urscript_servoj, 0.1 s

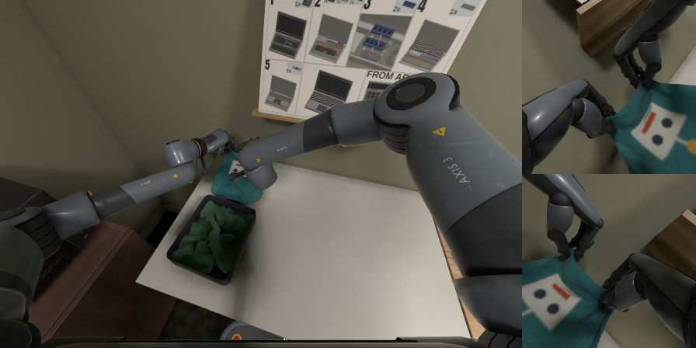R joints 98 26 -112 85 -159 63 -64, 675 13 134, 56 -5 -83, 83 8 55, 1, tips 20 36 124, 24 54 126, 6 53 125, -13 48 121. L joints 43 54 -64 87 20 -2 42, 702 116 136, 46 -30 -83, -59 59 -54, 1, tips 13 -36 123, 24 -52 125, 6 -55 128, -13 -48 122. Torso joints 738. Base. Head 0 49. Camera 129 0 640, 66 0 -75, 0 -100 0
servoj([1.7022, 0.4502, -1.9529, 1.4899, -2.7802, 1.1039, -1.1095]) # right
rq_move(251) # right
set_thumb([0.020, 0.036, 0.124]) # right
set_index([0.024, 0.054, 0.126]) # right
set_middle([0.006, 0.053, 0.125]) # right
set_ring([-0.013, 0.048, 0.121]) # right
servoj([0.7567, 0.9416, -1.1138, 1.5227, 0.3558, -0.0379, 0.7267]) # left
rq_move(251) # left
set_thumb([0.013, -0.036, 0.123]) # left
set_index([0.024, -0.052, 0.125]) # left
set_middle([0.006, -0.055, 0.128]) # left
set_ring([-0.013, -0.048, 0.122]) # left
set_torso([0.738])
set_base([0.000, 0.000, 0.0000])
set_head([0.0001, 0.8494])

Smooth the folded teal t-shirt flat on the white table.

servoj([1.6985, 0.4168, -1.9873, 1.4339, -2.7892, 1.0851, -1.0845]) # right
rq_move(255) # right
set_thumb([0.022, 0.072, 0.105]) # right
set_index([0.022, 0.029, 0.114]) # right
set_middle([0.006, 0.041, 0.119]) # right
set_ring([-0.012, 0.048, 0.121]) # right
servoj([0.7705, 0.8909, -1.1206, 1.4469, 0.3539, -0.0059, 0.7043]) # left
rq_move(255) # left
set_thumb([0.022, -0.072, 0.106]) # left
set_index([0.022, -0.028, 0.114]) # left
set_middle([0.006, -0.037, 0.118]) # left
set_ring([-0.013, -0.048, 0.121]) # left
set_base([0.000, 0.000, -0.0004])
